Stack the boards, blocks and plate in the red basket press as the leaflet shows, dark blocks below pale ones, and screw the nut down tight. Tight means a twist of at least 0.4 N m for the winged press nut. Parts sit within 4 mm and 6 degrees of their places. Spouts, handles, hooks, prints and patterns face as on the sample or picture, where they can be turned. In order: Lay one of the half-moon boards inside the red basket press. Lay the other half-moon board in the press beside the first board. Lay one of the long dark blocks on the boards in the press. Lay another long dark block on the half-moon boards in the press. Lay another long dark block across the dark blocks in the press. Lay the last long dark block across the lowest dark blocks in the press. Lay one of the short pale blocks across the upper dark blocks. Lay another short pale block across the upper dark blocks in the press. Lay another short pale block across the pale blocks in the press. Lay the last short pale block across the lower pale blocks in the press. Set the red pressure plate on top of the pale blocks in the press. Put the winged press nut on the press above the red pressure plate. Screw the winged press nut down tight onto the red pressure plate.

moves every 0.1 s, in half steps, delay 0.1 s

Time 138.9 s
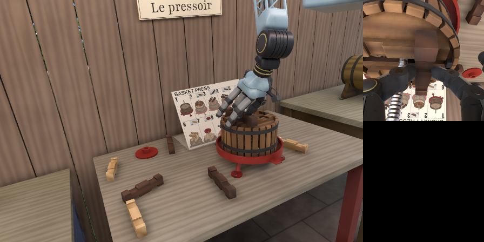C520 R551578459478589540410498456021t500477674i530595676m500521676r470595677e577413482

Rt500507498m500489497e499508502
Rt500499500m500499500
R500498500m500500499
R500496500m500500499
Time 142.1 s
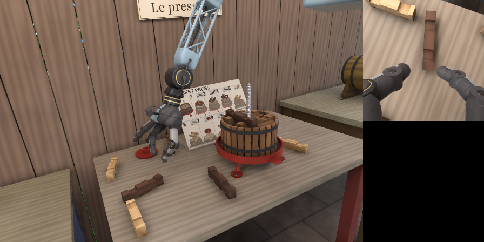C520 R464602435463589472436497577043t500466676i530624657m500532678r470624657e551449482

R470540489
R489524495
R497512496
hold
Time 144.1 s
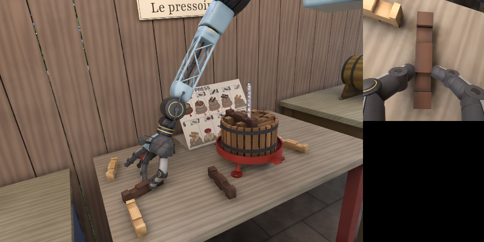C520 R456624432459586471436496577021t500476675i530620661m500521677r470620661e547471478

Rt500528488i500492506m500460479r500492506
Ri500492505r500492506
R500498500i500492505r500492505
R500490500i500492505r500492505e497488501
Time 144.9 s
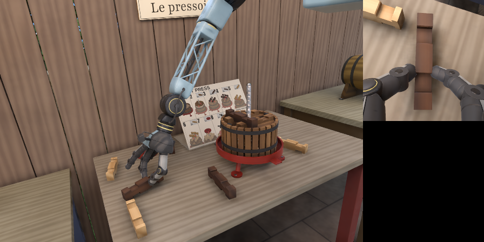C520 R457617432460587471437496577021t500477674i530600674m500521677r470601674e547461480

R524446510507510490500i500496502e544468519
R524450514508512488500e543472517
R527446513509514487500e534464512
R539436524515522478500
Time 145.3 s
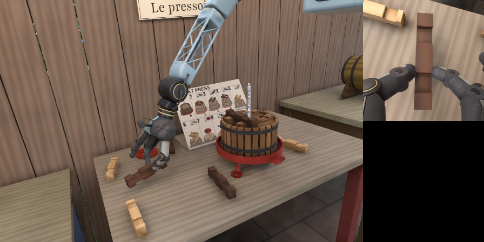C520 R462605435464591479443497582021t500477674i530595676m500521677r470598675e557455483

R554434531517530470500
R558432535518536464500
R563436540515538461500e473412482
R567440544513538460500e478422482
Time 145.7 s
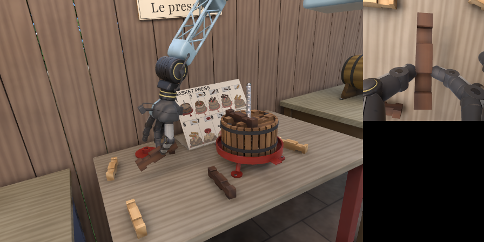C520 R474592443482598497463496593021t500477674i530595676m500521677r470598675e556437482

R574444550511540461500e487432485
R575448555507540463500e499442488
R575454557503540466500e513456495
R575456560501540471500e532466503
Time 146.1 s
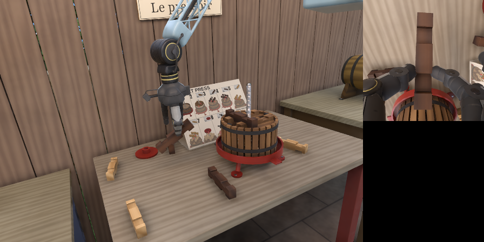C520 R490580454509600505491496599021t500477674i530595676m500521677r470598675e557425480

R579458561498538477500e556484512
R582462560497538483500e575484515
R583466561497538487500e579480512
R583466561498538495500
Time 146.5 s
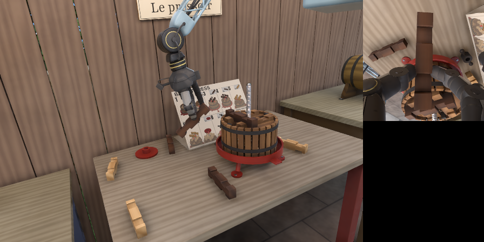C520 R508571467523597499519496598021t500477674i530595676m500521677r470598675e572420483

R584466561500536500500
R587468559504536506500
R588470557505536512500
R592470552510534516500
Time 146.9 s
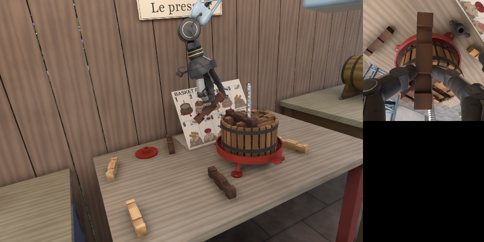C520 R526564480520598494545496589021t500477674i530595676m500521677r470598675e594411482

R594470549513532520500
R597468543518532522500e621442462
R596470536522532524500e612442455
R588472521522528524500
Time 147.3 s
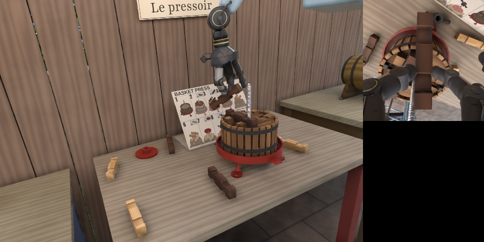C520 R546558490504600502566496575021t500477674i530595676m500521677r470598675e619399475

R578474509522524522500
R569478501522522518500e580466455
R560482492519518516500e593492461
R554484485520516514500e599510462
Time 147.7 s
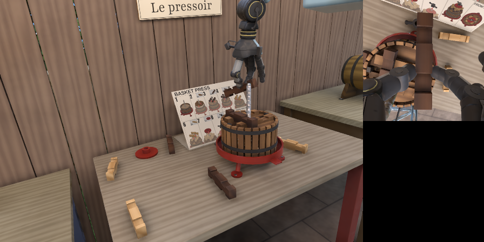C520 R562553492491598518579496561021t500477674i530595676m500521677r470598675e637391465

R551486483520516514500e597516461
R546490474520516514500e593522461
R547498459519514512500e588532466
R545504444520514510500e587544469
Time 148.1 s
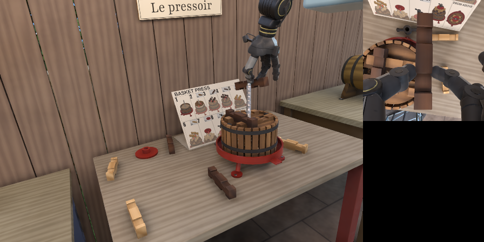C520 R573550488484593533586496551021t500477674i530595676m500521677r470598675e657395457

R530522435518512509500e563564491
R506552429516510508500e526592528
R482568437511508505500e498612555
R468570453505504503500e486620556
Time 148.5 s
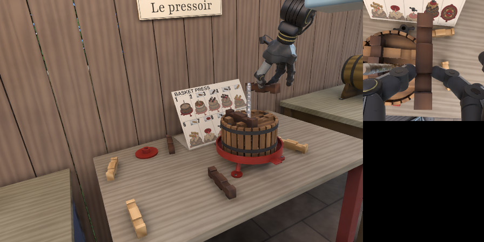C520 R577560473482587546590497543021t500477674i530595676m500521677r470598675e664413461

R468560466e480602546
R475546479e480572532
R481530488
R488522492
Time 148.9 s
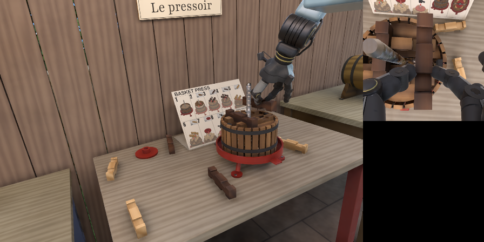C520 R572569468481586547591496542021t500477674i530595676m500521677r470598675e661430468

R495512497
R496504498
hold
hold
